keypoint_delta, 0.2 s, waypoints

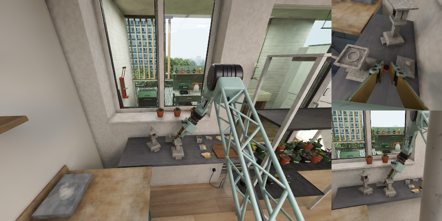R 86 691 810, -59 80 -8, -14 0 99, 21. Camera 751, 0 43 90, 100 0 0

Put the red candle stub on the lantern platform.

R510470494492499527504499512
